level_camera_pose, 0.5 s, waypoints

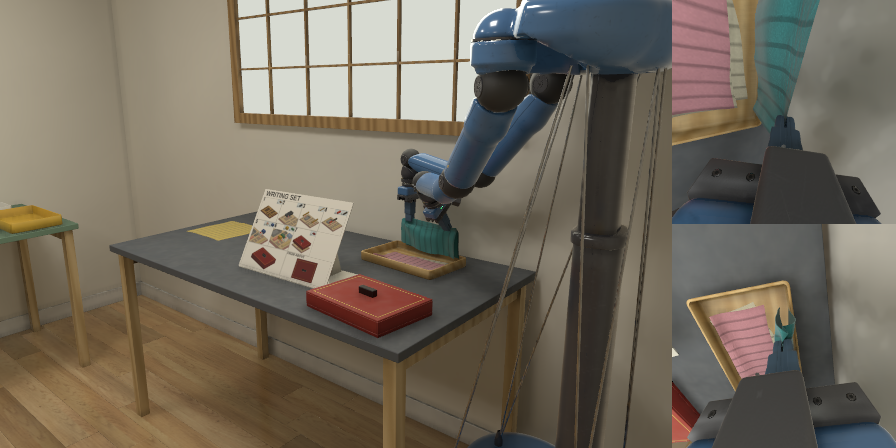R 271 510 2092, 0 100 0, 73 0 69, 2. L 385 513 1960, 44 80 42, 58 -60 55, 2. Base. Camera 654, 0 25 97, 100 2 0
R568628773500600500573500569002 L596628740544580542558440555002 B500500500

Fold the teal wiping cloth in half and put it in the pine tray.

R564632770500600501574500568001 L593632737544580541558439555000
